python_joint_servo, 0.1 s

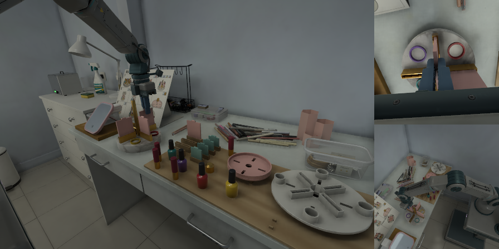R joints -28 52 -11 75 10 53 -158, 643 230 125, 1 -1 -100, -10 -99 1, 4. Torso joints 512. Base. Camera 177 -368 349, 72 59 -37, 61 -79 -7
arm.servo_j([-0.488, 0.910, -0.185, 1.312, 0.169, 0.924, -2.764])
arm.gripper.move(0.004)
torso.move(0.512)
base.move(0.000, 0.000, 0.000)

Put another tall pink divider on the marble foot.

arm.servo_j([-0.485, 0.926, -0.181, 1.314, 0.168, 0.906, -2.763])
arm.gripper.move(0.000)
